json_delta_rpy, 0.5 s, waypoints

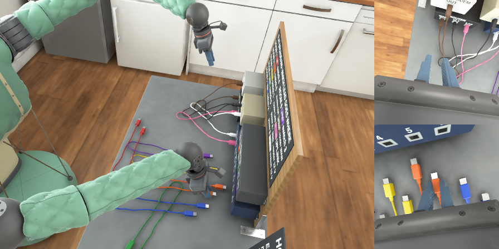R 991 -95 17, 40 4 -91, 10 -99 0, 14. L 887 415 214, 39 2 -92, 6 -100 0, 22. Camera 968 -636 902, -10 68 -72, 97 23 8

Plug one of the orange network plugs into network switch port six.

{"right": {"position": {"x": 35.2, "y": -19.3, "z": 43.0}, "rotation": {"roll": 0.2, "pitch": -0.4, "yaw": -1.9}, "grip": 0.00}, "left": {"position": {"x": -0.4, "y": 0.0, "z": 0.5}, "rotation": {"roll": 0.1, "pitch": 0.0, "yaw": 0.0}}}
